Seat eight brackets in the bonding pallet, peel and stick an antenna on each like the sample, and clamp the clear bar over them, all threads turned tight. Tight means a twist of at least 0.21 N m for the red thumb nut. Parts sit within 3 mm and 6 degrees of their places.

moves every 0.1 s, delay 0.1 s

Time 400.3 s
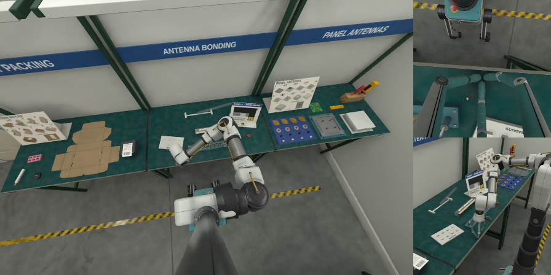C566 R452786322500600500405499530007t500491699i509505700m491504700e532673344

hold
Rm502502500
Ri502501501
hold
R499499499499500499500t500497500i505502501m497503500
R501492503496499498500t500491500i511506501m491507500
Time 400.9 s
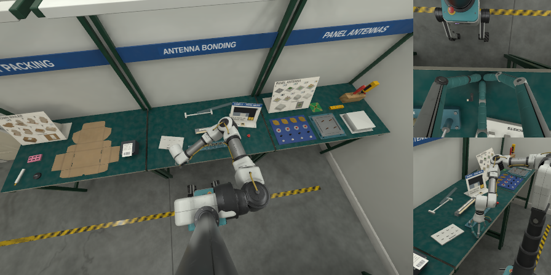C566 R452786321500600500406499533006t500491699i508505699m493505699e532674343

R503485508493496497500t500486500i518509500m484510500e504485504
R508481517486492496500t500484500i517510499m484508500
R511482522481489496500t500483500i513507499m485506500
R509487518483491497500t500483500i511507500m487506500
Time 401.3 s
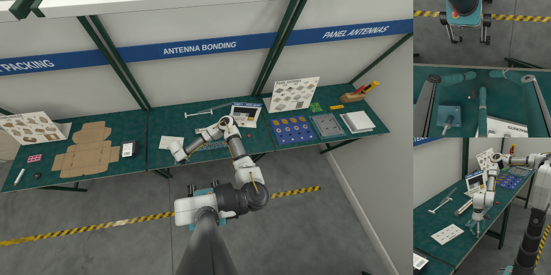C566 R454783323502600494405504530040t500476699i525514700m478514699e533671344

R505493510489494498500m490505500
hold
Rm498501500
R499499499
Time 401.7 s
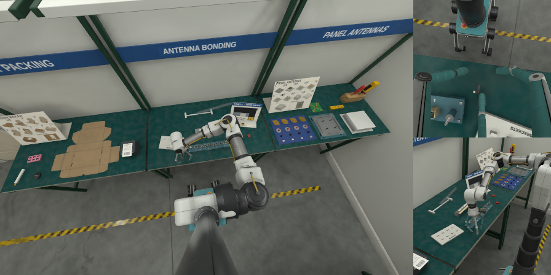C566 R456780326506598480403510521069t500459699i535520699m465520699e535670345

hold
hold
R499502499
R499505499
R499507499
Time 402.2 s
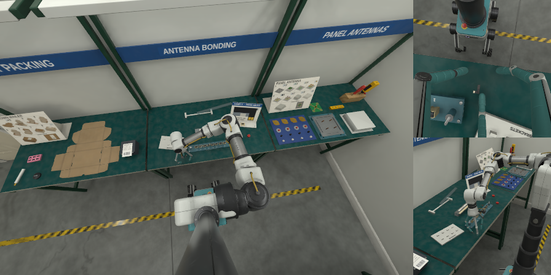C566 R456780326506598479403511521069t500459699i535521699m464521699e534670345

R499507499
hold
hold
hold
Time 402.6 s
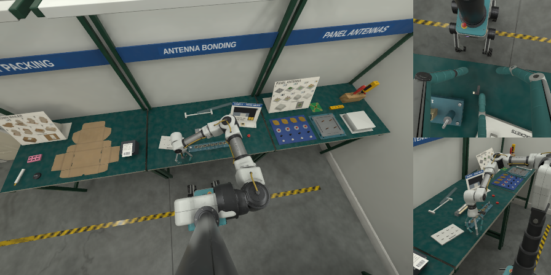C566 R456782327507598479403511521069t500459699i535521699m464521699e534671344

hold
R501501499500498500500
R502502499500497500500
R502503499
R501504499500499500500
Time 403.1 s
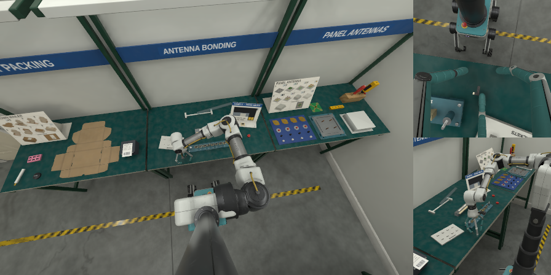C566 R456783326507598479403511520069t500459699i535521699m464521699e534671344

R500503499500505500500
R500502500500512500500
R500500500500518500500e509500501
R499500500500521500500
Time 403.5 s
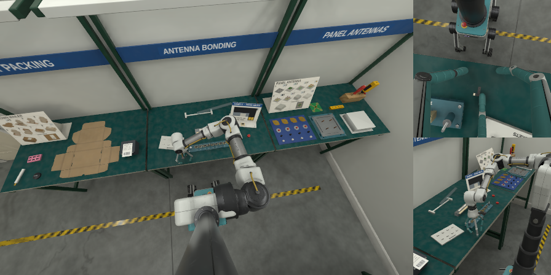C566 R457784327506598479403511523069t500459699i535521699m465521699e535672344

R499500500500521500500
R497500499500521500500m498500500
R498500500500521500500m497500501
R498500500500522500500
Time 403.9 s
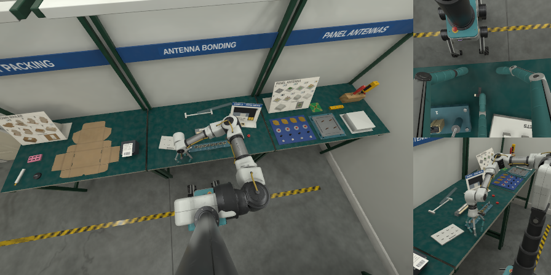C566 R456784327501598479411510544069t500459699i535521699m466521699e538673345

R498499500500522500500
R497500500500522500500
R497500500500521500500m496499500e508503500
R498500501500521500500
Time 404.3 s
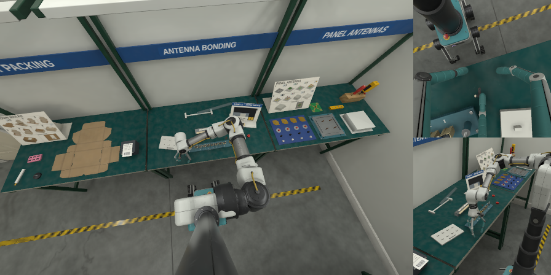C566 R455784327496598479423510563069t500459699i535521699m465521700e541674345

R498500501500521500500
R498500500499521500500m497500501
R498500500499522500500
R498500501500522500500
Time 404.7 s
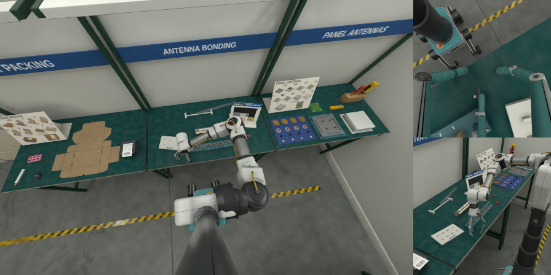C566 R454784328491598481440510579069t500459699i535521699m464520699e544675345

R499500501500522500500e509503500
R499500501500521500500
R499500500500521500500m497501500
R499500501500521500500
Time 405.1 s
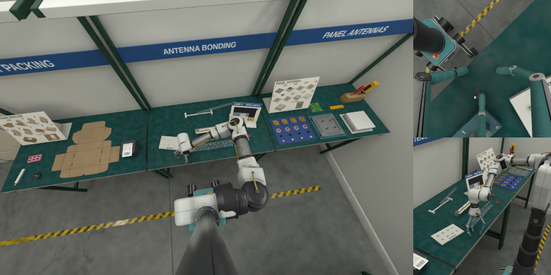C566 R453784329487598483460510591069t500459699i535521699m464520700e547676345

R499500501500521500500
R499500501499521500500
R499500501500521500500
R499500501500521500500m498500501
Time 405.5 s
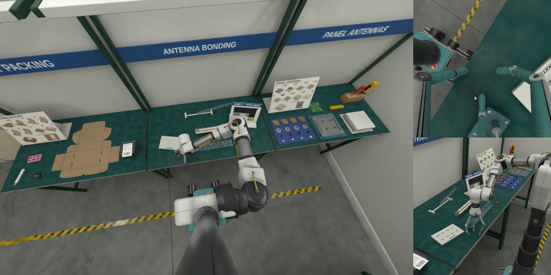C566 R453784330484598486481511598070t500459699i535521699m464521699e549678344

R499499501500515500500
R499498500500509500500e504500500
R498497500
R498496501m498499500
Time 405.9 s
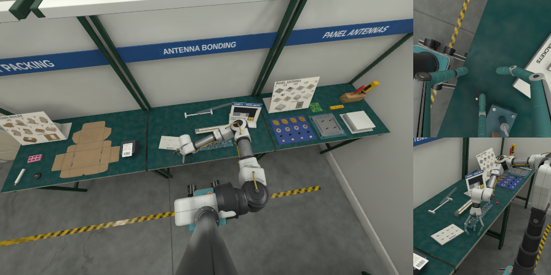C566 R453784330482598489499511599070t500459699i535521699m464521700e551680343

hold
Rm501500499
Rm502500499
Rm502500500
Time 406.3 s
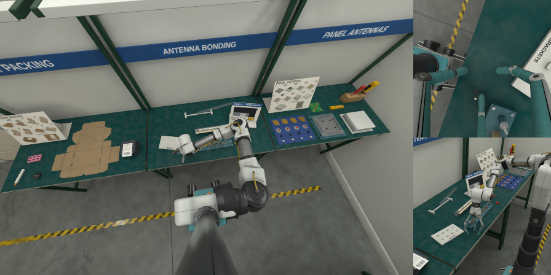C566 R452783331482598490500511599070t500459699i535521699m463521699e551679344

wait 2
R501499498500493500500
R502499496500486500500
R503499495501480500500
R504499495501478499500
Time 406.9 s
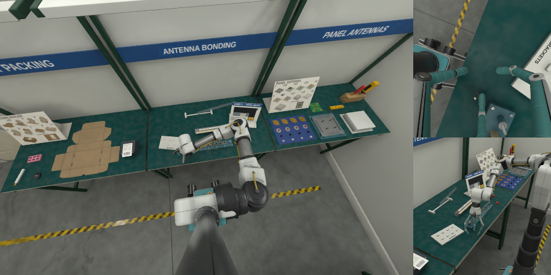C566 R453783331482598489495511599069t500459699i535521699m464520700e551678344

R504499495501477499500
R505499495500477499500
R505500495500477500500e494491502
R505500495499477500500
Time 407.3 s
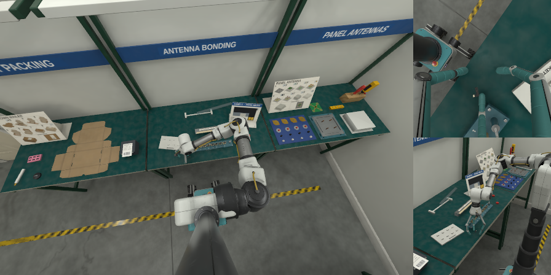C566 R454783329486598485471510595069t500459699i535521699m464520700e549676344

R504500495499477500500
R503500495499478500500
R502501496500484500500
R502502497500492500500
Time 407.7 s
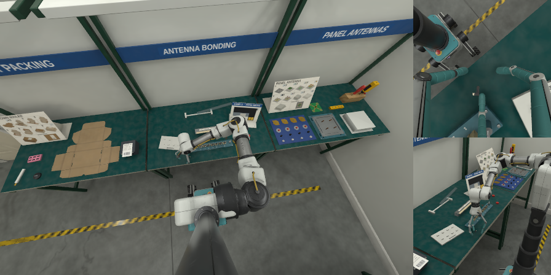C566 R456783328490598482449511585069t500459699i535521699m464520700e547674345

R502502498500503500500
R502501498500513500500
R502500498500519500500
R501500498500521500500e513504499
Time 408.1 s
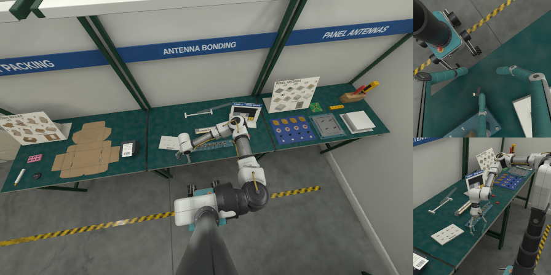C566 R457784327490598481446511584069t500459699i535521699m465521700e548674345

R501500499500522500500m499500500
R500500499500522500500
R501500499500523500500
R500500499500523500500m498500500
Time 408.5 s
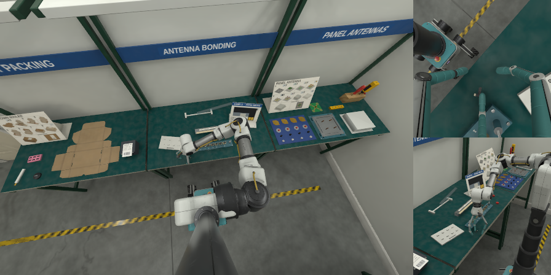C566 R458784327486598484467511594069t500459699i535521699m465521699e551676344

R500500499500523500500
R500499499500521500500e511507498
R500499499500516500500
R500498499m498500500
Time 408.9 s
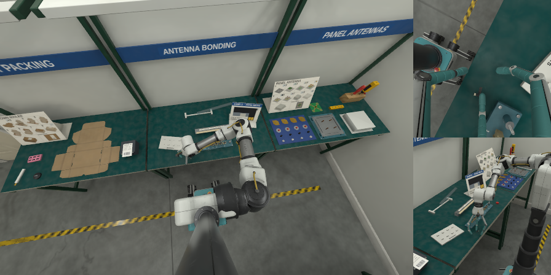C566 R457784328483598488491511599069t500459699i535521699m465521699e555679344

R499497500
R499495501
Rm501500500
hold
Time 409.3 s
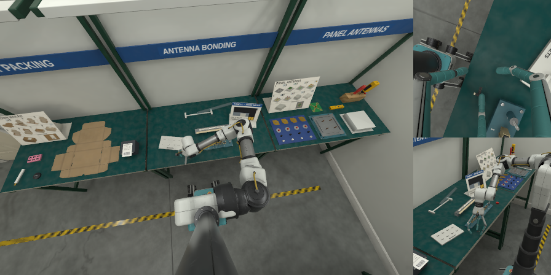C566 R457783328482598489499511599070t500459699i535521699m463521699e555679344

hold
R499499499
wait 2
R498499500500504500500
R497500501500508500500
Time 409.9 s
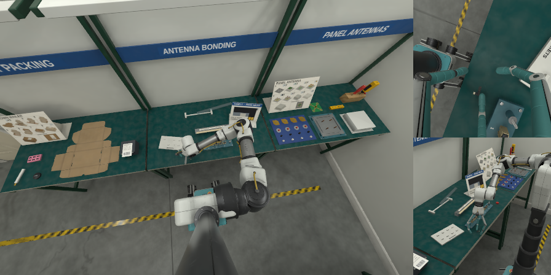C566 R457783328482598489499511599069t500459699i535521699m464521699e555678344

R497500502500511500500
R497501502500512500500
R497502502500509500500
R498503500500506500500
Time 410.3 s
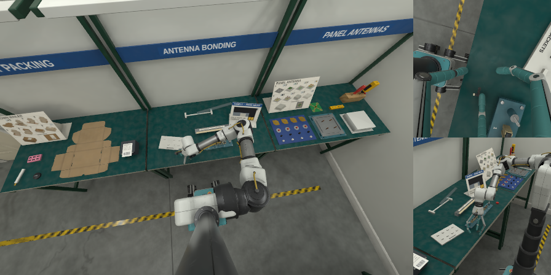C566 R457783329481598491510511599069t500459699i535521699m464521699e556680343

R499502497500504500500
R500501494500504500500
R501500493500504500500
R501500493501505500500
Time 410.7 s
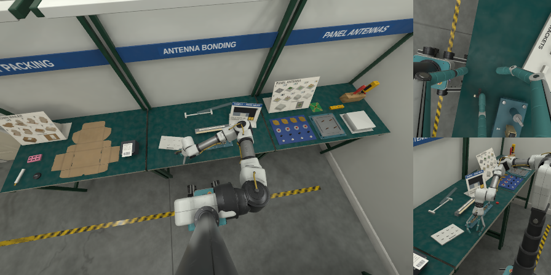C566 R456784328480598492515511598069t500459699i535521699m464521699e556682343

R500500493500505500500
R500500493500505500500
R500499493500505500500m499500501
R500499494500505500500e503501499
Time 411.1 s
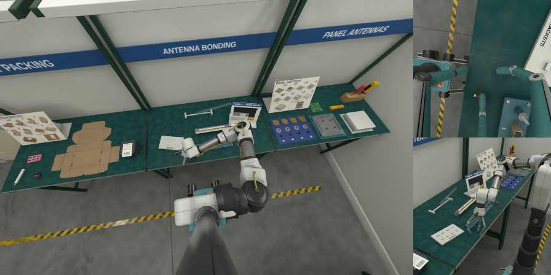C566 R457784327480598493520511597069t500459699i535521699m465521699e557683342

R500499495m498499501e502499500
R500499497
R499497499
R499496500m498500500
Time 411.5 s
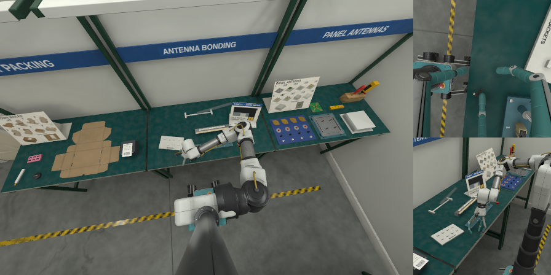C566 R457784326480598494524511597069t500459699i535521699m465520700e557683342

hold
R499497500m500501500
Rm501500500
hold
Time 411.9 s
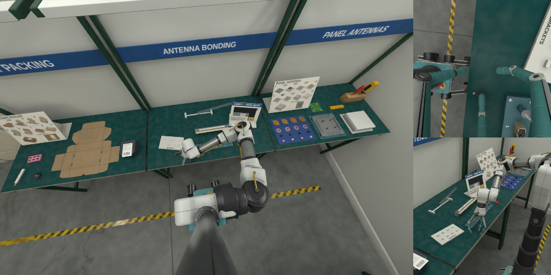C566 R457783326479598494524511597070t500459699i535521699m463521700e557683342

hold
R499499501500506500500
R499499503500513500500
R499499505500518500500
R499500505500520500500
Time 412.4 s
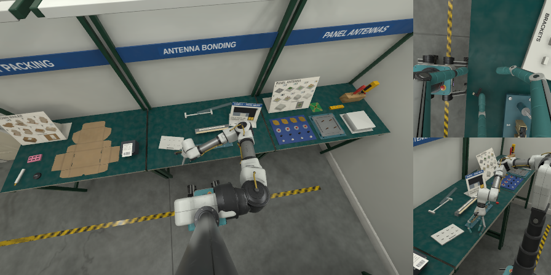C566 R457783327479598495531511595069t500459699i535521699m464521700e558683342

R500500505501521500500
R500501505501520500500e504509496
R499501504501515500500
R499503501500508500500
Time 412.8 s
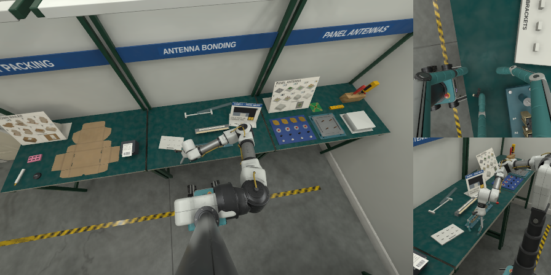C566 R457783329478598500550511586069t500459699i535521699m464521700e559687340

R498503496500501500500
R497501491500495500500
R497500488500492500500
R497500487500490500500
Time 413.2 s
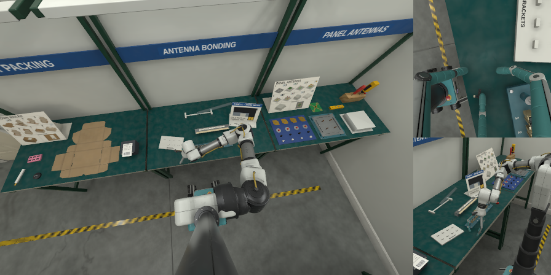C566 R456784328479598501552511585069t500459699i535521699m465521700e559688340

R497500487500490500500
R497500488500491500500
R498499491500493500500m499499500
hold
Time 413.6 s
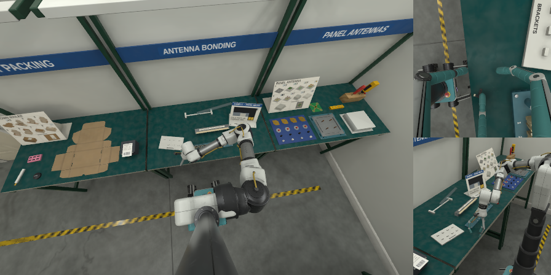C566 R456784325479598499543511590069t500459699i535521699m465521700e558688340

R499497498
R499496500
R499496501
Rm500501500
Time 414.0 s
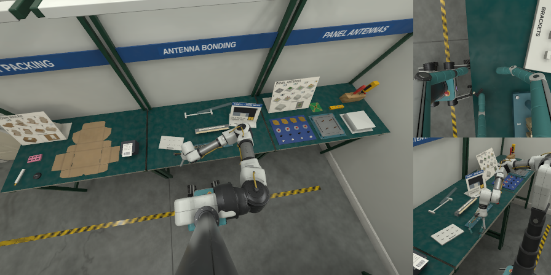C566 R456783324479598498541511591069t500459699i535521699m464520700e557687341

hold
hold
R499499502500507500500
R499499504500513499500
R499499506500519499500e502507497
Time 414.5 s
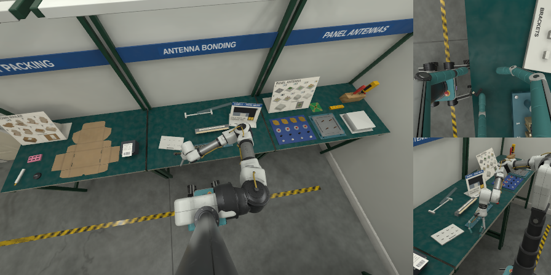C566 R456783325479598498542511590069t500459699i535521699m464521700e558687341

R498499507500521499500e501508497
R498499507500521500500e501508496
R498500507501521500500
R498500506501521501500e504519491
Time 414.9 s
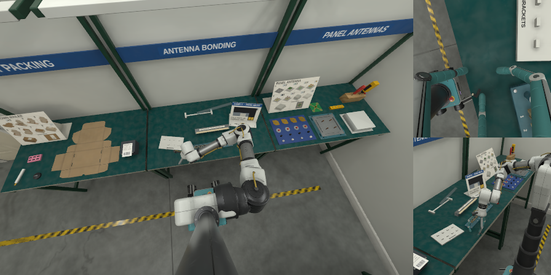C566 R455783327479598502560511580069t500459699i535521699m464521700e558689340

R498500506501520501500e505526487
R498501505500515501500e506527486
R499503502500508500500e505523487
R498503498500498500500e503518490
